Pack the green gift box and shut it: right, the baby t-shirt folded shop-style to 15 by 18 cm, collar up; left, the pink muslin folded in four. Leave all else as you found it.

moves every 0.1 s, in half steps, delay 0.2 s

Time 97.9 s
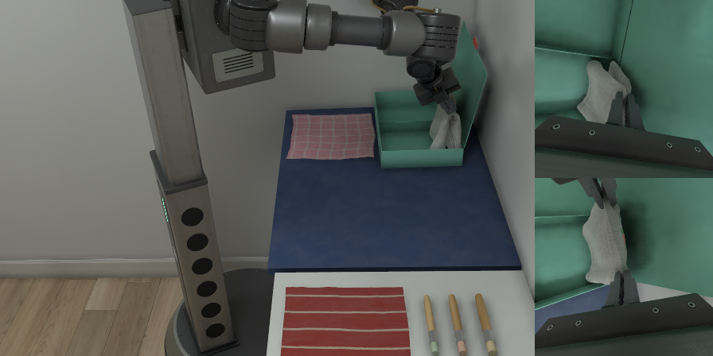C536 R607735642547585522588453493004e575646571 L609735672547588490588453493006e531641707

Re495486506 Le497494486
Re495486506 Le495494485
Re495488506 L499500499e495496485
R497498500e496490504 Le495496487
Re497490503 L500496500e497496492
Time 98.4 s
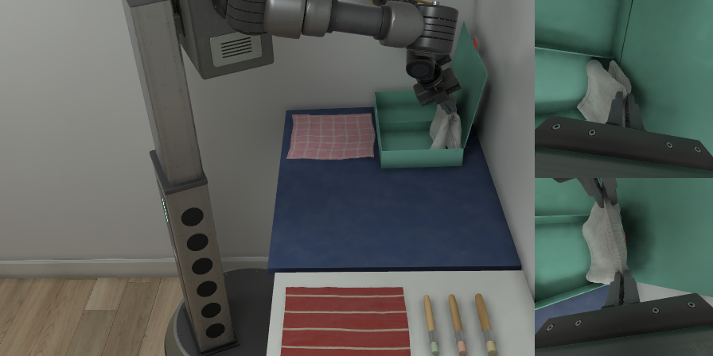C536 R607735642547585522588453493004e574643572 L609735672547588490588453493006e531639704

R500498500
hold
hold
hold
hold
hold
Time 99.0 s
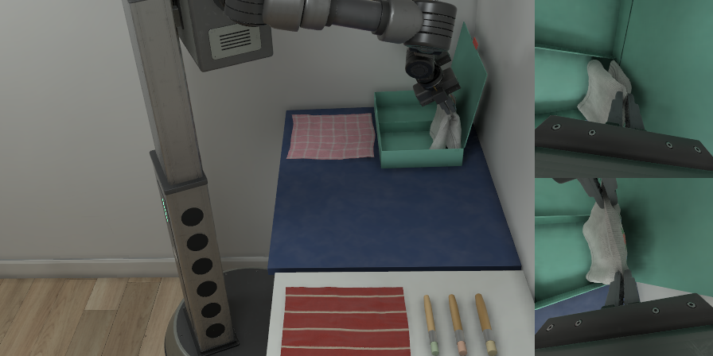C536 R607735642547585523588453493004e573642573 L609735672547588490588453493006e530639702

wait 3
R499502499499500499500 L500502500499500501500
R497504500 L500504500
R497508500 L499508499e496514499
R497510500 L497512500e494518500
R497514500 L496516502e494518500
R496516502 L494516503
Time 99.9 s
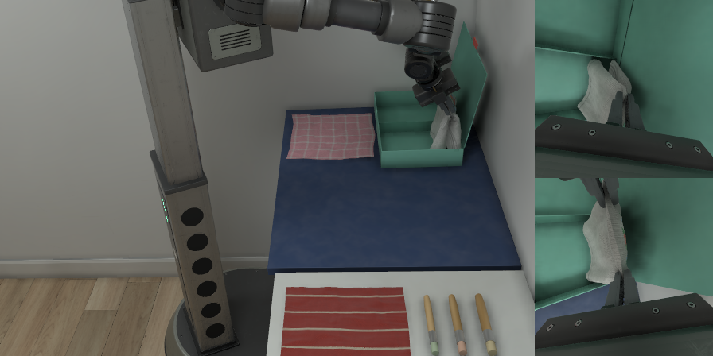C536 R606736642547585522588453493004e573642573 L609736672546588489588453493006e529641702

R493516502 L492516500
R489514500 L489514500
R486514500 L486512500500500503500
R482512502500500503500 L482512502
R476512502 L477512501500500503500
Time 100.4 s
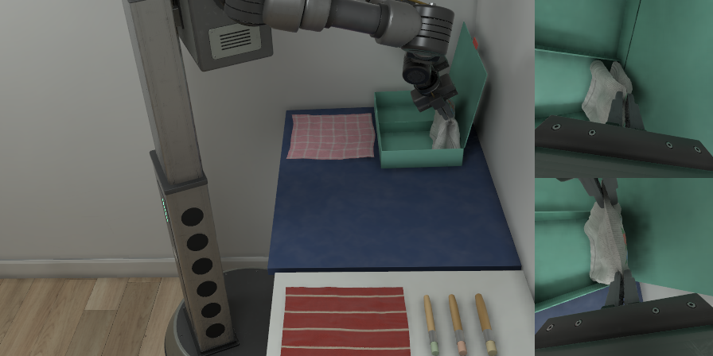C536 R605740642547585522588453493004e572645574 L607740672546588489588453493006e528643702

R473510502500500506500 L475512501499500504500
R475510501500500506500 L476508502500498506500
R476508502500498506500 L476508502500500506500
R476510502500498506500 L476508502502500507500
R476508502500500508500 L476510502500500508500
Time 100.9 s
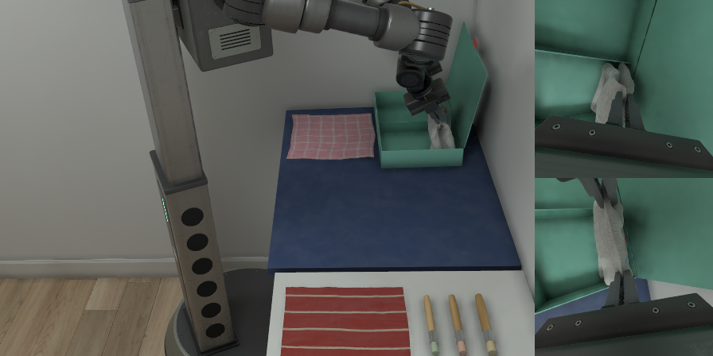C536 R599743643544587522590456493004e571648574 L601743673542590490590457494006e528644705

R476508502500500508500 L476508502500500508500
R477508501500500508500 L475508504500500508500
R476510502500500508500e500500503 L476508502500500508500
R476508502500500508500 L477510501500500508500
R476508502500500508500 L476510499500500508500
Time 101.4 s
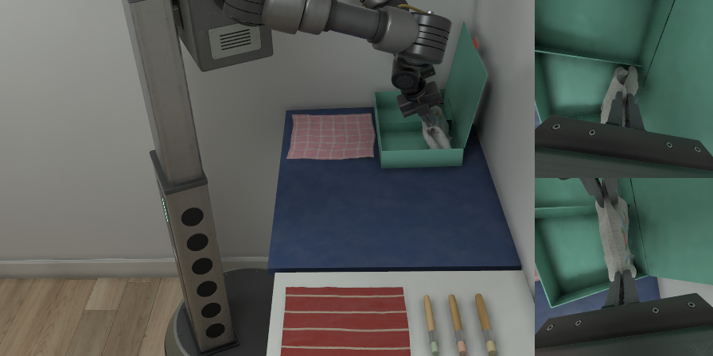C536 R593745643539589523592462493004e571649574 L596745673537592490592463493006e528643707

R475512501502500510500 L476510502500500508500
R475514501502500510500 L476512502502500510500
R477512501500500508500 L476512502502498510500
L484508499
R494502500
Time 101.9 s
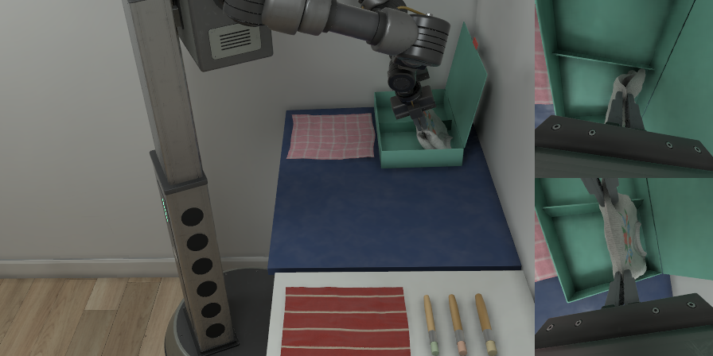C536 R587748644532592523595469493004e570650574 L590748674530595490595470493006e528644707

hold
hold
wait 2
R497498500501500501500 L497500500500502500500
R493500502503498503500 L493500502
R487502502 L487502502
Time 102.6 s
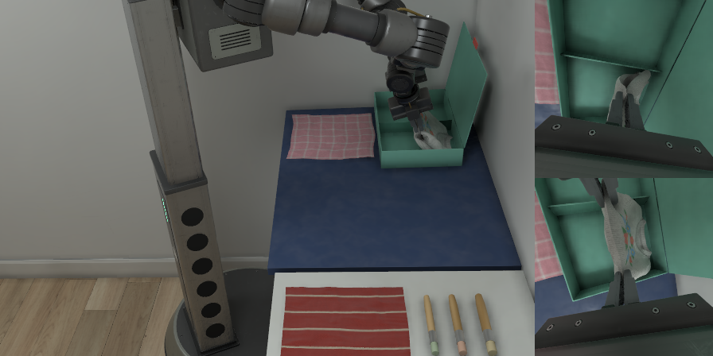C536 R585749644530593523595471493004e570651574 L588749674527596491596472493006e528644707

R483506501500500503500 L482506502500500503500
R479508502 L477508501
R475508504499500504500 L475510504500500506500
R473510502500500506500 L475510504
R473510502 L473510502500500506500
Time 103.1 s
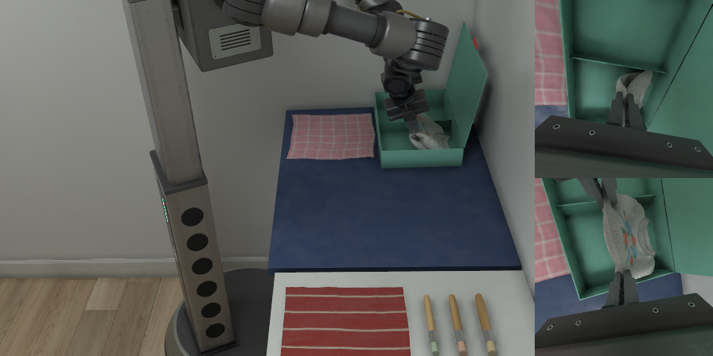C536 R581751644527593524596474493004e569653574 L583751674525596491596474492006e527644710

R473510502502500504500 L473510502
R473510502 L475510501500500503500
R475512501500500503500e497504506 L473510502500500503500
R475512501499500504500 L473512502500500506500
R476510502500500506500 L475512504500500506500
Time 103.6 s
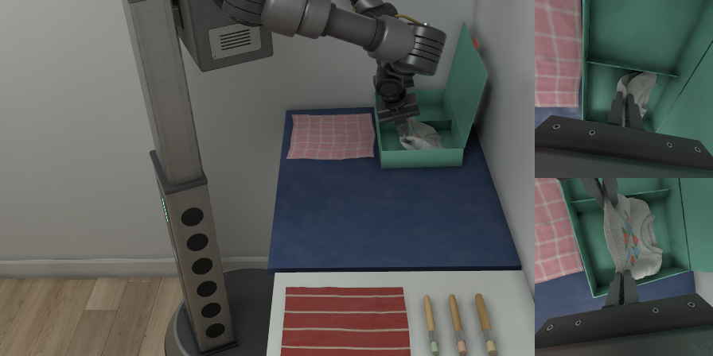C536 R574753645524594525597477492004e568655574 L576753675522597491597477492006e526645713

R475512501500500506500 L475512501500500506500
R476512502 L475512501
R476512502500500503500 L477512501500500503500
R476512502502500504500 L479512502499500504500
R480510501502498504500 L482510502e493514510
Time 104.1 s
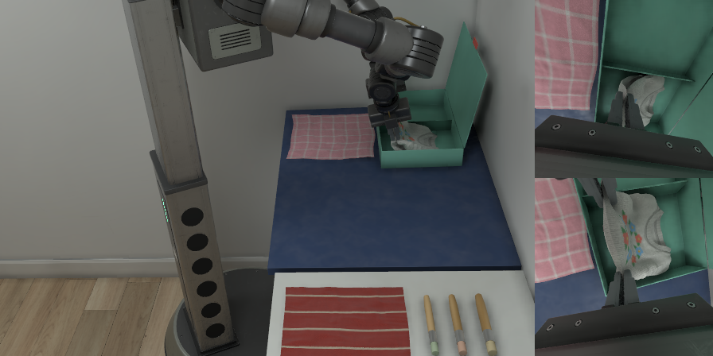C536 R569756645521595525598480492004e567657575 L571756675519598491598480492006e525646714

R487506502500498503500 L486508500500500503500e492518509
R492504500 L492504500e494516503
L497502500501500501500e496506502
hold
hold
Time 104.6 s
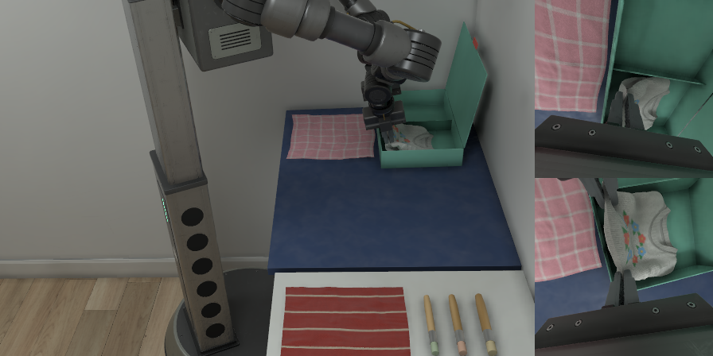C536 R565758645519595525598482493004e566659575 L567758676517598491598482492006e524649716

L500498500
hold
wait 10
R504498501499502501500 L503498500500498500500
R508496500 L508496500
R518490498 L518490498
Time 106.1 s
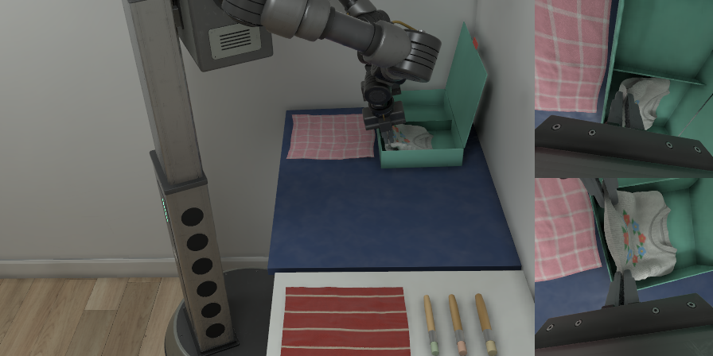C536 R565758645519595525598482493004e566659575 L567758676517598492598483492006e524650716

R527486498 L525486496
R535482497501500501500 L534482496500500503500
R537480496500500503500 L535480497
R538476495 L538476497
R538472497 L538472497
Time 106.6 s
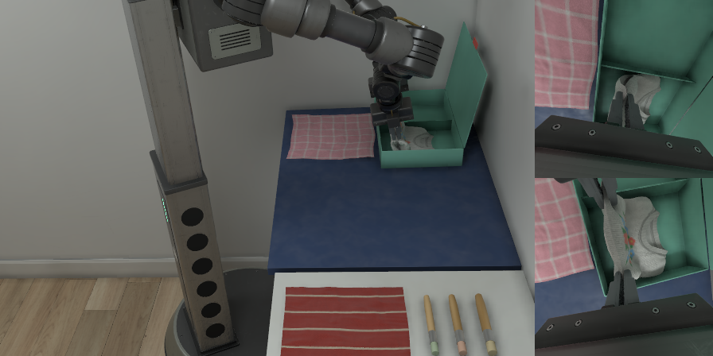C536 R571755645518595525598483492004e567657575 L573755675516598492598484493006e525648713

R538470497e511472497 L538470497501500501500
R538470497500500503500e513468498 L538468497
R541466497 L538466497500500503500
R541464497500500503500 L541462497
R544458497 L544458497
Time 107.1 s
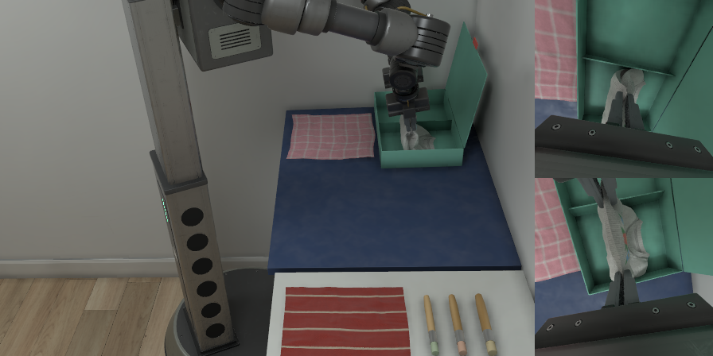C536 R581748644516596524599485492004e570650574 L583748674515599492599485493006e528644705

R542454496500500503500 L542456499500500503500
R537452496500500503500 L537454499
R532452498500500503500 L532452498
R524456498500500503500 L524452498501500501500
R517454499 L516454498502500504500
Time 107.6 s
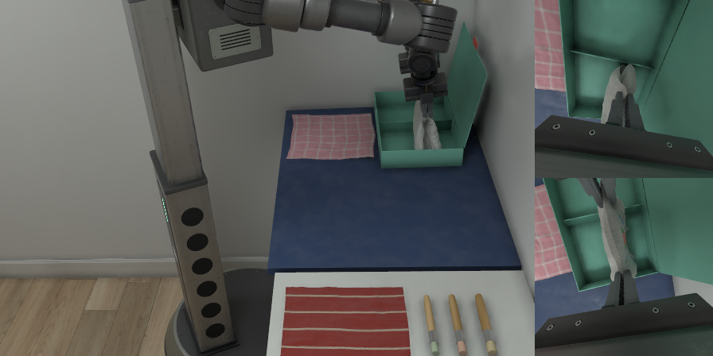C536 R591737643515596525599487492004e573642572 L594737674513599492599487493006e530640694

R508456500500500503500 L508456500
R506454500500500503500e507468496 L506456500
R503456500e507466498 L503456500500498503500
R504456501500500503500 L503456503
R503458500 L501456501500500503500
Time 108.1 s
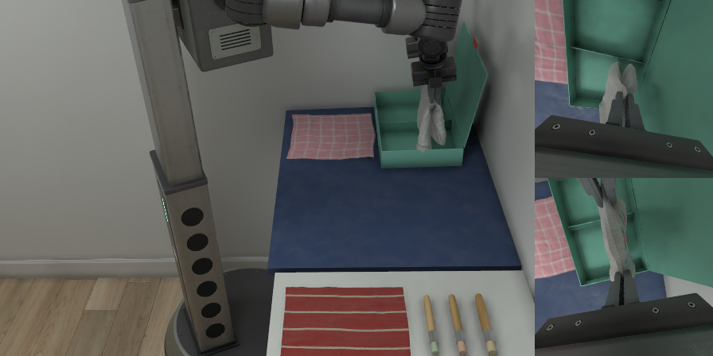C536 R595725643513596525599489492004e575635571 L597725673511599492599488493006e531634689

R503458500500500503500 L500458500500500503500
R500462500500500503500 L500462500500500503500
R500466500500500503500 L500466500500500503500
R500476500 L500474500
R500484500 L499486499
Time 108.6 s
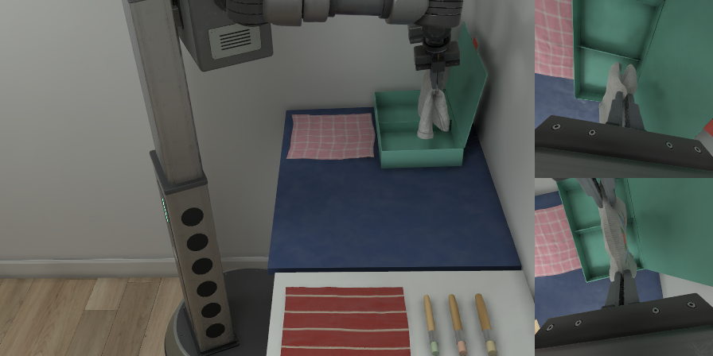C536 R596715643511596525599491492004e576628570 L598715673509599492599491493006e533626690

R500492500 L500494500
hold
hold
hold
hold
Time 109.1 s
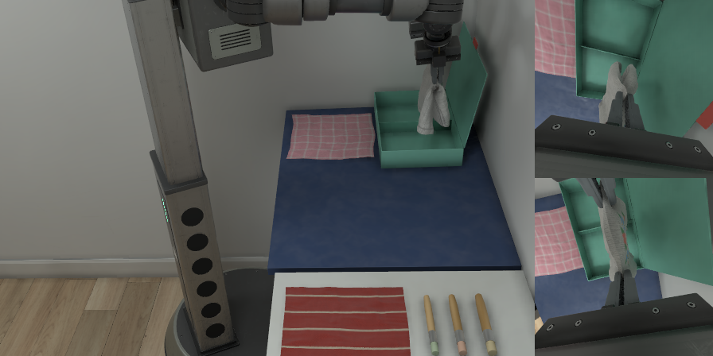C536 R596712643510596525599491492004e576625569 L598712673508599492599491493006e533624690

hold
hold
hold
hold
hold
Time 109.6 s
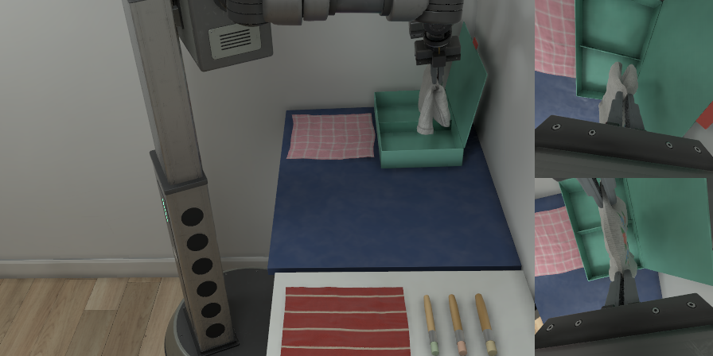C536 R596712643510596525599491492004e576625569 L598712673508599492599491493006e533624690

hold
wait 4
B500500498
B500500491
B500500478
R500500497 B500500463
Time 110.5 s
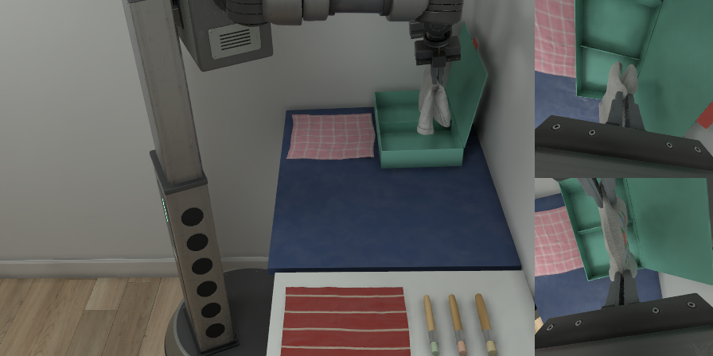C536 R596712642511596525599491491004e576625568 L598712672508599492599491492006e534624689

R500500494 L500498494 B500500450
R500500492 L500498492 B500500440
B500500432
B500500428
R497498500 L497500500500502500500 B500500427
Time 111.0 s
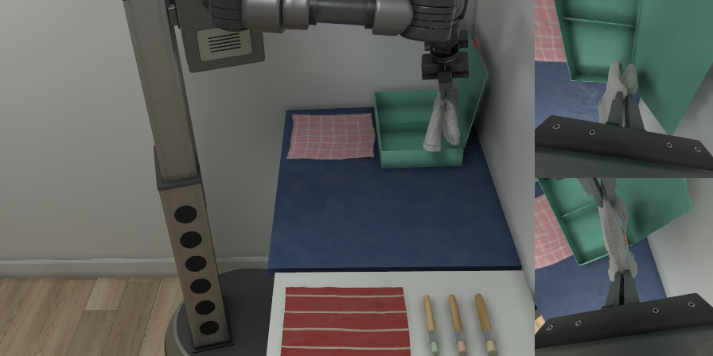C536 R596712612515596522596491472004e562626543 L605712641506599491596491473006e544624670

B500500426
R499498499500502500500 B500500431
B500500438
R499500501 B500500447
R500500506 B500500458
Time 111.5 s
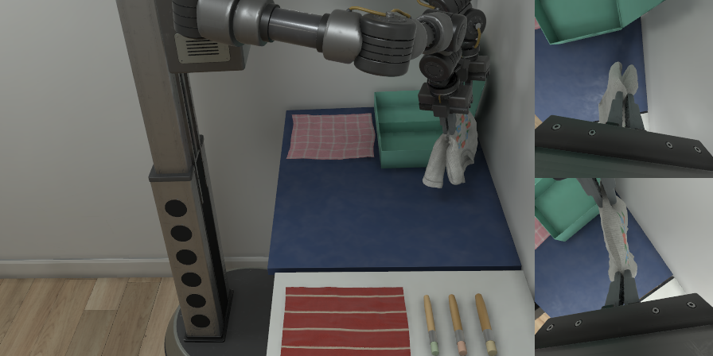C536 R587712572521596518585492448004e537626515 L603712598504599490585491448006e553624642

L500498506 B500500472
L502498507 B500500485
R503498506 L503498508
L503500506
R500500503
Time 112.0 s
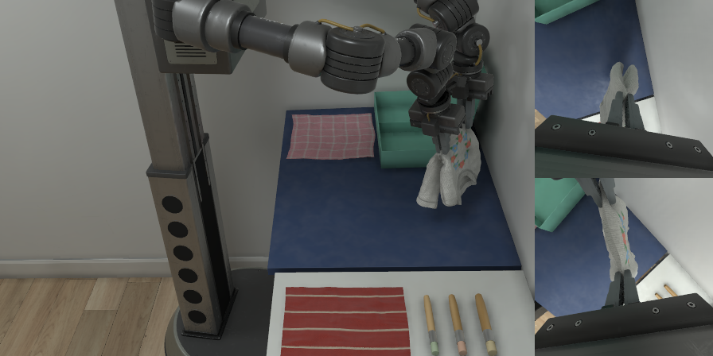C536 R582712559522596516579492440004e526626507 L600712583503599489580491441006e554623633

L499500499500500500500
hold
hold
hold
hold
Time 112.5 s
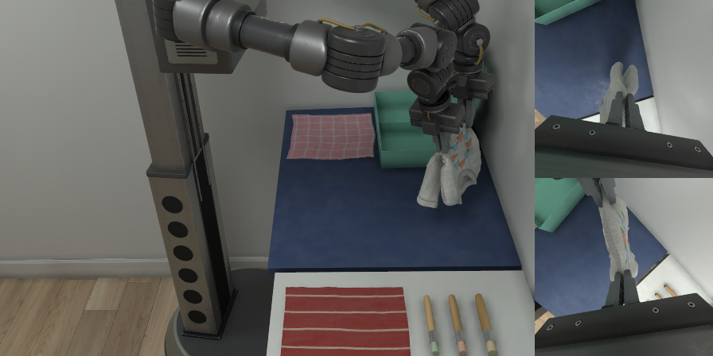C536 R582712559522596516579492440004e526626507 L600712584503599489580491441006e554623633

hold
hold
hold
hold
R496500502500496500500 L493500504500496500500
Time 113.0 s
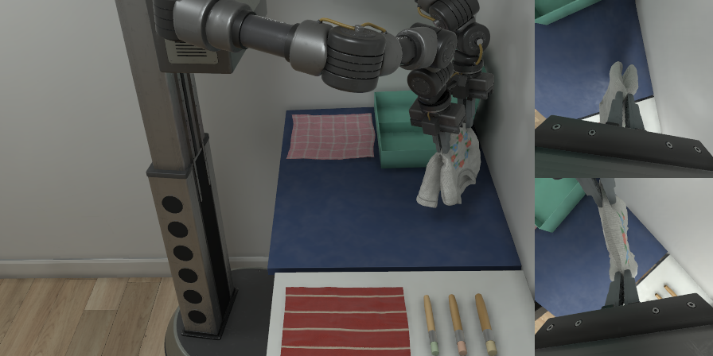C536 R582712559522596516580492440004e526626507 L600712584503599489580491441006e554623633

R493500504499490499500 L485502508500492500500
R487500507499482499500 L474502514500484500500
R482502508500478500500 L462504520500478500500
R478504509500472500500 L450504524499472499500
R473506511499468499500 L443504526499470499500
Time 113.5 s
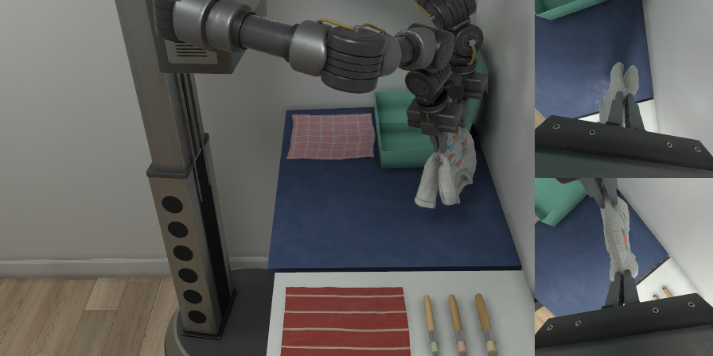C536 R580712560521596517585491447004e526626507 L596713586504599490585491448006e557622638

R474506514500468497500 L440504526499468499500
R474506514500468497500 L441506524499468499500
R475508512500468500500 L443508523500468500500
R476508513500466500500 L444508522500468500500
R478508515500468497500 L444510519500468500500
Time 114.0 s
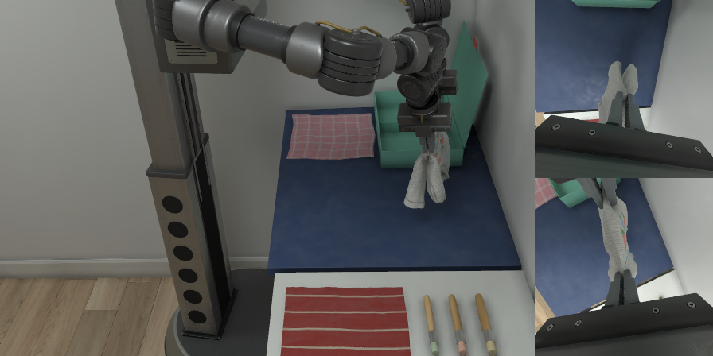C536 R573714563517596522596489475004e524626504 L581714593509599491596489475006e565623655

R479508516500468497500 L445510520499468499500
R479508516500468497500e503496503 L445510517499468499500e500508506
R479508516500468497500 L447508516500468500500e498498493
R482508516500468497500 L448510514501468499500e497486483
R482510516501468499500 L448510514501468499500e495486479
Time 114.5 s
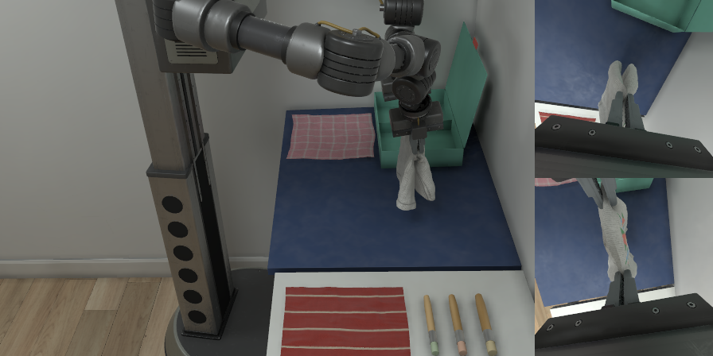C536 R568716567512596526599487504004e525626505 L567716597513599493599487503006e565625658

R482510516501470499500 L448510512501468499500e494494478
R484510517500470497500 L451510511501468499500e492498476
R482510519500468497500 L452512510501468499500e489496468
R484510520500468497500 L454510509501470499500e488488464
R485510519501470499500 L455510507501470499500e486486462
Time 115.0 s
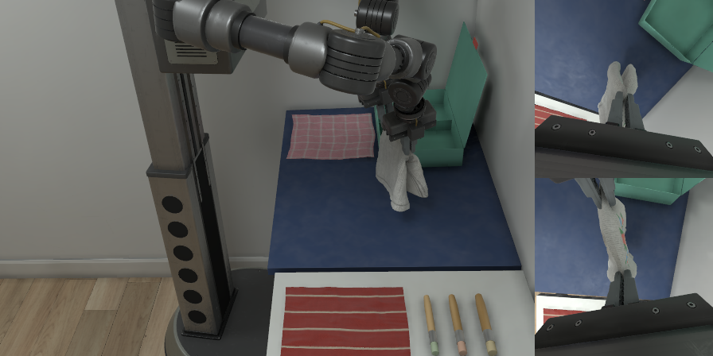C536 R564719571507596529595485528004e526627506 L555719600516599497595485528006e564624653

R485510519501470499500 L456510506501468499500e485496464
R485512519501470499500 L456512503501468499500e482506461
R485512519503470497500 L456512503501470499500e480506460
R486510520503470497500 L462510503503470497500e480498460
R486510520503470497500 L463510501503470497500e479504461
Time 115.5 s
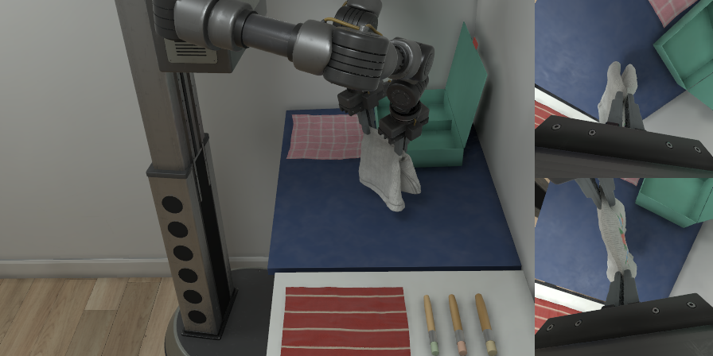C536 R560722576500595531584483552004e528627510 L544722602518598503584483552006e560622644

R486512520501470499500 L462512500503470497500e479510464
R486514520501472499500 L463514501501470499500
R488514522503472497500 L466514498501470499500
R486514520503472497500 L466516498501472499500
R486514520503472497500 L467514497504472498500e476510467
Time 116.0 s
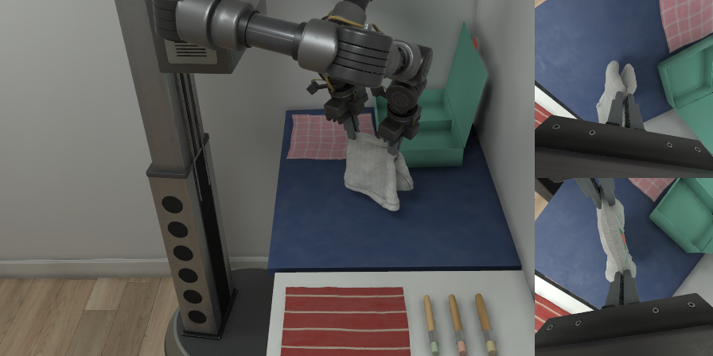C536 R556725582493595532565480573004e531629516 L534725602518598510565480574006e554626633

R486514520501472499500 L469514495504472498500e472498460
R486516520501472499500 L470514494504472498500e473502464
R486516520503472497500 L473516494503472497500
R486516520504472498500 L474516495503472497500
R488516519504472498500 L477516495503472500500
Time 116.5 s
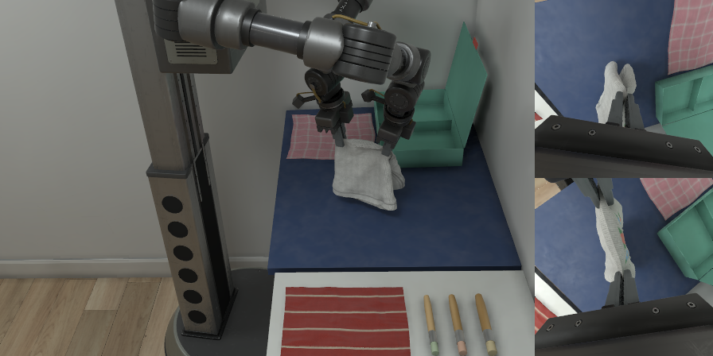C536 R553729586487594531546478586004e533630521 L527729601517597517546477586006e549627626

R489516517504474498500 L480516495503474500500e489540498
R491512516501478499500 L483514495503478500500e489544500
R493508510501486499500 L487510496501486499500e490532499
R496504507501490499500 L493506496501490499500e493520499
R497502503
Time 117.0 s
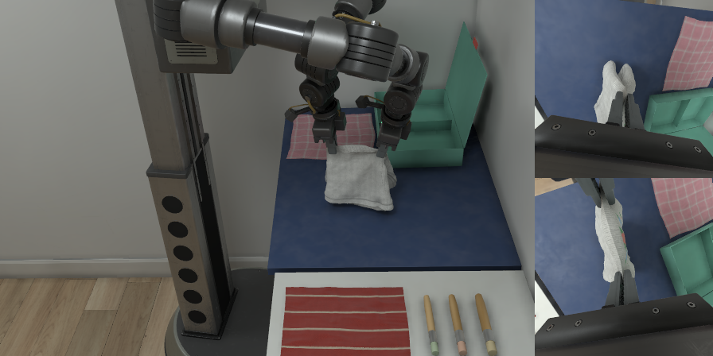C536 R551732591482593531526475593004e535632526 L522733599513597523526475593006e545635624

hold
hold
R500500500
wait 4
R499504501 L500502503
R500508506 L500508506
